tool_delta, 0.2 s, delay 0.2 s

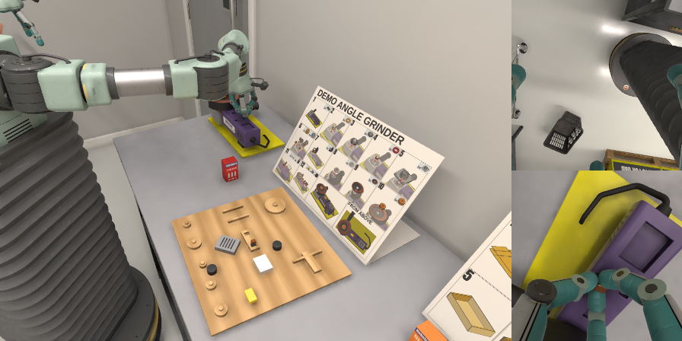R -37 551 1050, 13 99 7, -84 15 -52, 4, tips 0 -8 146, 9 5 146, -10 6 146. L -777 325 1133, 0 100 0, 95 0 -31, 142, tips 0 82 147, 71 -41 147, -71 -41 147. Base. Camera 663, 0 61 79, 100 0 0

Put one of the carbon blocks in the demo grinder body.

R500501504500500500496t500501500i487496493m513497493 L500500500 B500500500
